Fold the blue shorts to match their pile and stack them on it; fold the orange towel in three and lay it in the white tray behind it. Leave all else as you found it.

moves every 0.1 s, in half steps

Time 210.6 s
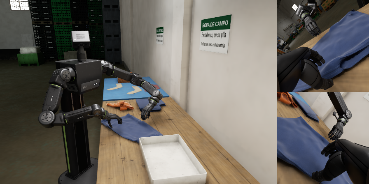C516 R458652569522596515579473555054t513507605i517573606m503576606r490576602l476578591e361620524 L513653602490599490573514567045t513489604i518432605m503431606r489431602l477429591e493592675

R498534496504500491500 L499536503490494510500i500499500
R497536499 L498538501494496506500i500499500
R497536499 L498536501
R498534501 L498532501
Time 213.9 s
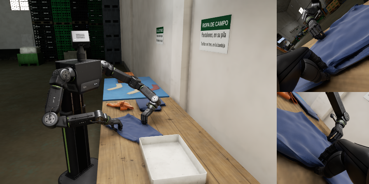C516 R463662572525595517578470554010t513522605i517545606m503544607r490546602l477546592e364624528 L509662598485598485570521568002t512474606i518459605m503460606r489460603l476459592e491598672

R506502506r500495500l500494500 Lt504471488i498513494m501508495
R505500504i500494499m500495499r500495500l500495500 Lt506462481i498518491m502511494
Rt500511498m501497498r500495500
Rt502524493i499491496m501494497
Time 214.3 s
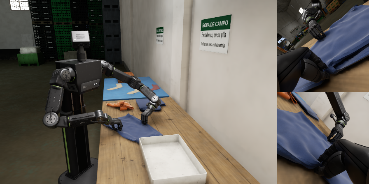C516 R463662572525595517578469554005t513523605i518541605m503540606r490540603l476540592e365624529 L509662598485598485570521568000t511472605i517459605m502460606r489460603l476460592e491598672

Rt503534486i498486493m501492495 Li498518491m503511494
Rt503534484i498484492m501491495
Rm501490494
Rt503533484i497482491 Lt506463481
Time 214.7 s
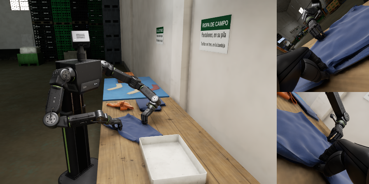C516 R464662573525595517578469554001t514527604i518542605m503540605r490539603l476540592e365624529 L509662598485598485570521568000t512472606i518459605m503460606r489460603l476460592e491598672

Rm502489495
hold
Rt503533483i497481490m500489494
Rt503534483
hold
R498502501
